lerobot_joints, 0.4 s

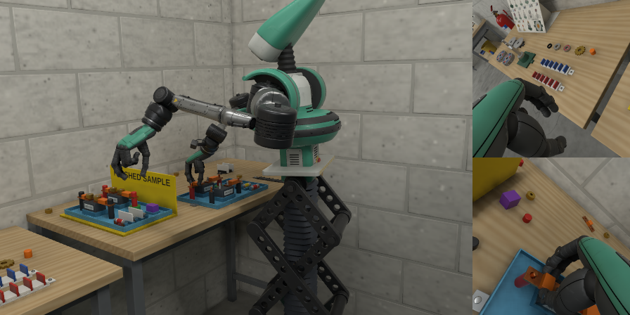R joints 82 20 -104 116 -140 96 -63, 382 12 69, 0 -1 -100, 96 -28 0, 18, tips 15 30 124, 23 62 125, 6 63 125, -10 43 56, -22 42 51. L joints 108 120 -96 134 58 -81 59, 312 499 223, 0 0 -100, -71 -71 0, 36, tips 15 -21 125, 23 -72 126, 7 -72 126, -10 -40 66, -22 -39 59. Torso joints 325. Base. Camera -405 1478 502, 38 -90 -20, -92 -38 -3
{"right_j1.pos": 81.8, "right_j2.pos": 19.8, "right_j3.pos": -104.0, "right_j4.pos": 116.2, "right_j5.pos": -140.4, "right_j6.pos": 96.2, "right_j7.pos": -63.1, "right_grip.pos": 18, "right_thumb_x.pos": 14.7, "right_thumb_y.pos": 29.8, "right_thumb_z.pos": 124.0, "right_index_x.pos": 23.4, "right_index_y.pos": 62.3, "right_index_z.pos": 125.1, "right_middle_x.pos": 6.0, "right_middle_y.pos": 62.8, "right_middle_z.pos": 125.1, "right_ring_x.pos": -10.0, "right_ring_y.pos": 43.2, "right_ring_z.pos": 55.6, "right_little_x.pos": -22.0, "right_little_y.pos": 42.3, "right_little_z.pos": 50.7, "left_j1.pos": 108.0, "left_j2.pos": 120.2, "left_j3.pos": -96.5, "left_j4.pos": 134.3, "left_j5.pos": 57.7, "left_j6.pos": -80.8, "left_j7.pos": 59.1, "left_grip.pos": 37, "left_thumb_x.pos": 14.8, "left_thumb_y.pos": -21.2, "left_thumb_z.pos": 124.6, "left_index_x.pos": 23.5, "left_index_y.pos": -72.0, "left_index_z.pos": 125.6, "left_middle_x.pos": 6.6, "left_middle_y.pos": -72.4, "left_middle_z.pos": 125.8, "left_ring_x.pos": -9.9, "left_ring_y.pos": -40.4, "left_ring_z.pos": 65.8, "left_little_x.pos": -21.6, "left_little_y.pos": -39.0, "left_little_z.pos": 59.4, "t1.pos": 324.9, "forward.pos": 0.0, "left.pos": 0.0, "turn_left.pos": 0.0}

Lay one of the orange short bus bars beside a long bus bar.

{"right_j1.pos": 81.5, "right_j2.pos": 19.7, "right_j3.pos": -104.3, "right_j4.pos": 115.8, "right_j5.pos": -140.8, "right_j6.pos": 95.8, "right_j7.pos": -62.9, "right_grip.pos": 3, "right_thumb_x.pos": 15.1, "right_thumb_y.pos": 34.1, "right_thumb_z.pos": 122.6, "right_index_x.pos": 22.9, "right_index_y.pos": 60.0, "right_index_z.pos": 124.4, "right_middle_x.pos": 5.5, "right_middle_y.pos": 60.6, "right_middle_z.pos": 124.5, "right_ring_x.pos": -10.2, "right_ring_y.pos": 43.4, "right_ring_z.pos": 55.5, "right_little_x.pos": -21.5, "right_little_y.pos": 41.9, "right_little_z.pos": 51.1, "left_j1.pos": 108.0, "left_j2.pos": 120.2, "left_j3.pos": -96.5, "left_j4.pos": 134.3, "left_j5.pos": 57.7, "left_j6.pos": -80.8, "left_j7.pos": 59.1, "left_grip.pos": 37, "left_thumb_x.pos": 15.0, "left_thumb_y.pos": -20.9, "left_thumb_z.pos": 124.6, "left_index_x.pos": 23.4, "left_index_y.pos": -72.0, "left_index_z.pos": 125.6, "left_middle_x.pos": 6.6, "left_middle_y.pos": -72.8, "left_middle_z.pos": 125.8, "left_ring_x.pos": -10.0, "left_ring_y.pos": -40.1, "left_ring_z.pos": 65.2, "left_little_x.pos": -21.6, "left_little_y.pos": -39.1, "left_little_z.pos": 59.6, "t1.pos": 324.9, "forward.pos": 0.0, "left.pos": 0.1, "turn_left.pos": 0.0}
